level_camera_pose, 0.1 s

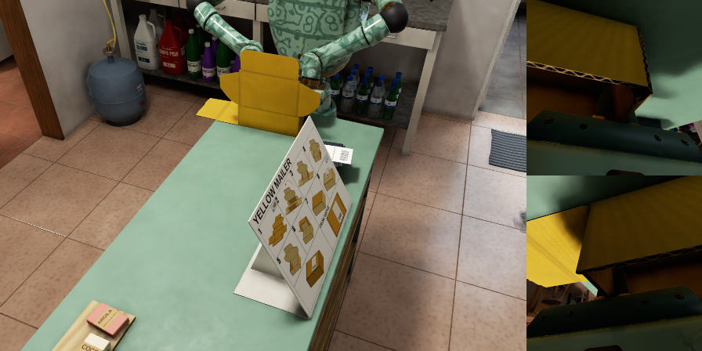R -62 926 1435, -14 90 -41, 94 0 -33, 3. L 143 919 1365, -16 89 -42, 94 1 -35, 14. Base. Camera 950, 1 65 76, 100 -1 0
R484732609486590459594500467003 L536730591484589458594501465014 B500500500

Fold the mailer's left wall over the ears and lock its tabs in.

R484732609486590459595500467000 L536732591484590459593500464013
